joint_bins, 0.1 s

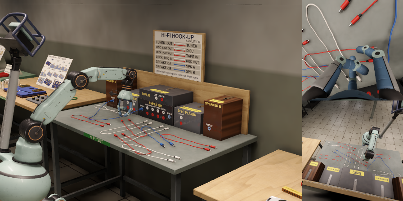R joints 8 29 54 -2 99 -33, 539 -87 67, -27 -3 -96, 88 41 -26, 28, tips 0 28 102, 16 10 146, -17 10 146. Torso joints 44. Base. Camera -935 -1950 745, 66 71 -24, 73 -68 0

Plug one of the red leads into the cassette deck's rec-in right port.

131 132 122 134 133 154 52 128 128 128 128 128 128 128 128 128 128 128 128 128
